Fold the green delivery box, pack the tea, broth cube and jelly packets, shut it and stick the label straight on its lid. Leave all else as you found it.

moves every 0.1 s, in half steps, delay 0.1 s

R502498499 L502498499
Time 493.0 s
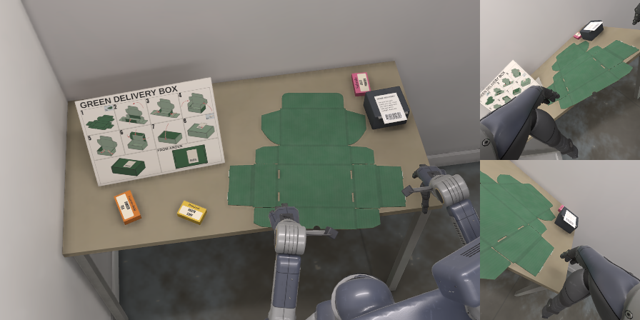C558 R615906477500600500495500600096t515488623i521606624m504606625r487607622l472604602e649895392 L517881434500600500505500400096t515512623i521394624m504394625r487393622l472396602e503884355

B500502498
B501508495
B502515489
B502523483
R496500498 B503530478
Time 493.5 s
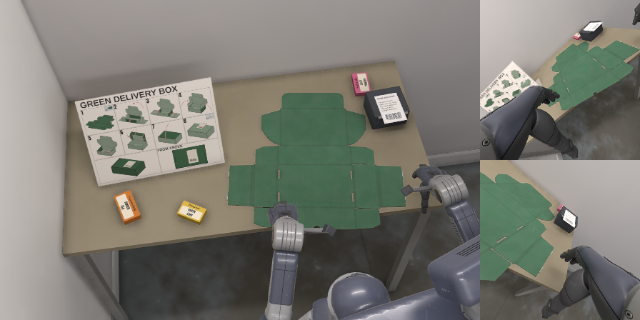C558 R614906477500600500498500600096t515488623i521606624m504606625r487607622l472604602e645895391 L515881437500600500502500400096t515512623i521394624m504394625r487393622l472396602e497884358

B504537474
L498500497 B505543470
B506548466
B507553462
B507557459
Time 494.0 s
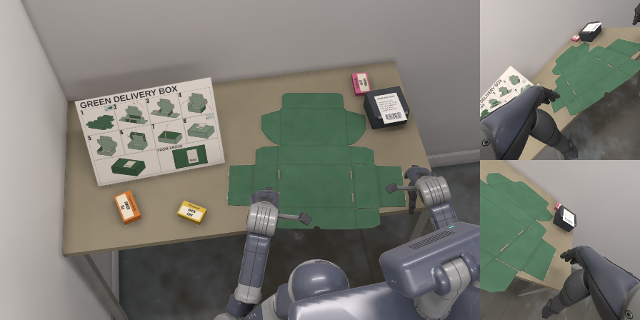C558 R605907477500600500511500599096t515488623i521606624m504606625r487607622l472604602e626895388 L502881449500600500489500401096t515512623i521394624m504394625r487393622l472396602e475884374

B508560457
R499498498 B508562456
B508563455
B508563454
B509563454
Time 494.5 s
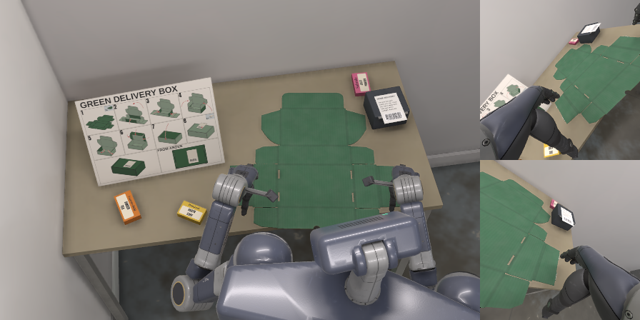C558 R594906479500600500528500596096t515488623i521606624m504606625r487607622l472604602e599895388 L487881470500600500472500404096t515512623i521394624m504394625r487393622l472396602e448884400

B509562455
B508560457
B507557459
L502498496 B506553462
B506548465
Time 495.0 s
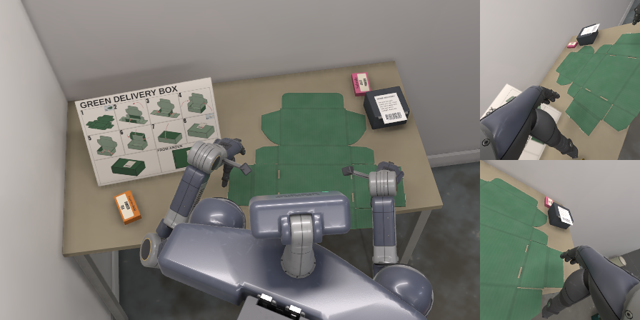C558 R583906483500600500543500590096t515488623i521606624m504606625r487607622l472604602e574895392 L476881491500600499457500410096t515512623i521394624m504394625r487393622l472396602e426884429

B505542469
B504536474
B503530479
B503523483
B502516488
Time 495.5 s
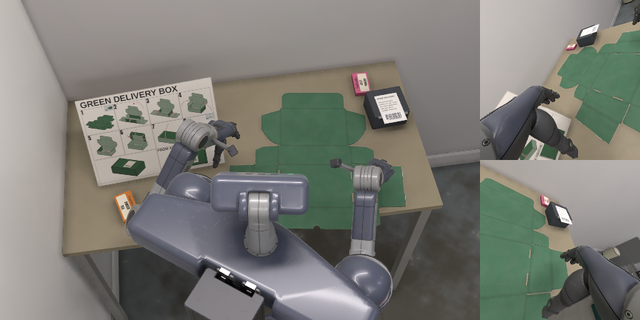C558 R578906486500600500551500586096t515488623i521606624m504606625r487607622l472604602e561895395 L472881504500600499449500414096t515512623i521394624m504394625r487393622l472396602e418884444

B501508494
hold
hold
hold
hold
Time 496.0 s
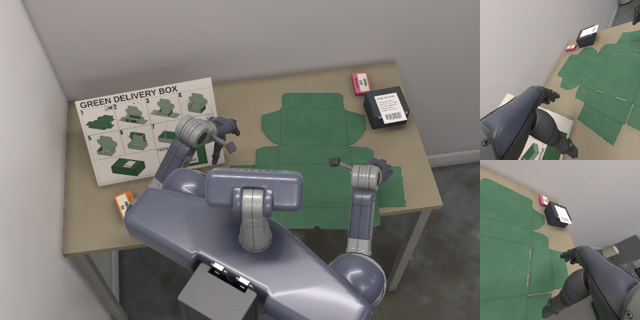C558 R578906486500600500552500585096t515488623i521606624m504606625r487607622l472604602e558895397 L473881505500600500448500415096t515512623i521394624m504394625r487393622l472396602e416884449

hold
hold
hold
hold
R500500497
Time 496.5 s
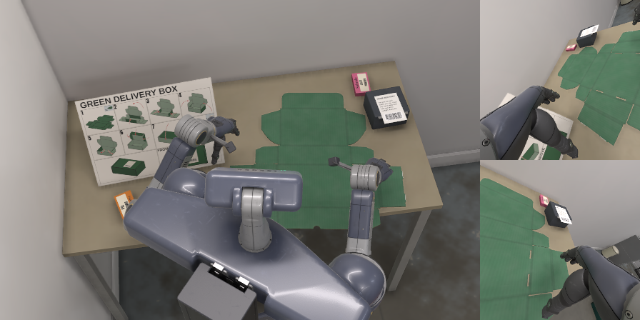C558 R578906486500600500552500585096t515488623i521606624m504606625r487607622l472604602e558895397 L472881506500600499448500415096t515512623i521394624m504394625r487393622l472396602e416884449

R500510497e501510502 L500508497e501510502
R500526497e501526502 L500526497e501526502
R500540497e500538500 L500540497e500540500
R500546497e499542498 L500546497e502544496
R500544497e499542498 L500544497e502544496
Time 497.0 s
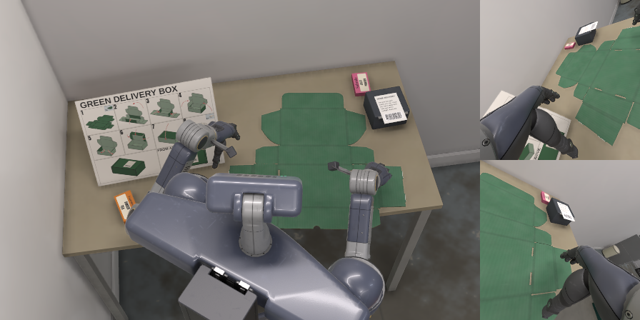C558 R578915486500600500552500585096t515488623i521606624m504606625r487607622l472604602e558903396 L472890506500600499448500415096t515512623i521394624m504394625r487393622l472396602e416892448

R500536497e500540503 L500536497e498538504
R500522497e502530506 L500522497e496526511
hold
hold
hold
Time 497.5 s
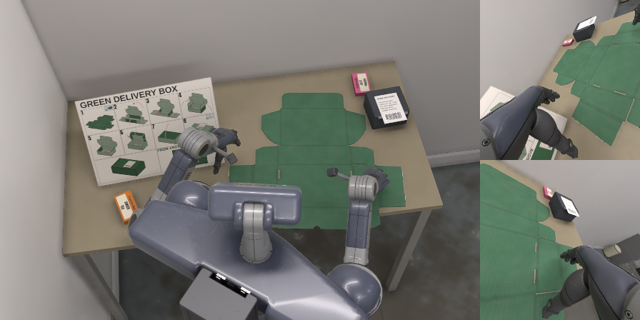C558 R578920486500600500552500585096t515488623i521606624m504606625r487607622l472604602e558909397 L472895506500600499448500415096t515512623i521394624m504394625r487393622l472396602e416898449

hold
hold
L502498499
L504498499
L511500501498502501500e490488513
